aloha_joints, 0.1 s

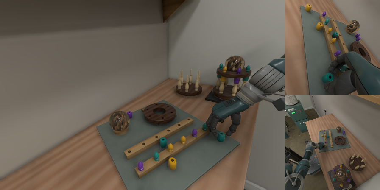R joints 29 79 -74 139 -164 45 -124, 328 -172 48, 0 0 -100, 89 46 0, 30, tips 15 23 125, 23 68 125, 6 68 125, -10 40 66, -22 39 59. Torso joints 793. Base. Camera 300 300 421, 57 -70 -44, -80 -60 -9
[0.509, 1.378, -1.298, 2.420, -2.858, 0.779, -2.168, 0.31, 0.015, 0.023, 0.125, 0.023, 0.068, 0.125, 0.006, 0.068, 0.125, -0.010, 0.040, 0.066, -0.022, 0.039, 0.059, 0.793, 0.000, 0.000, 0.000]

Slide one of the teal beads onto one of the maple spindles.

[0.338, 1.356, -1.131, 2.407, -2.857, 0.785, -2.201, 0.23, 0.015, 0.028, 0.125, 0.023, 0.063, 0.125, 0.006, 0.063, 0.125, -0.010, 0.040, 0.066, -0.021, 0.040, 0.059, 0.793, 0.000, 0.000, 0.000]
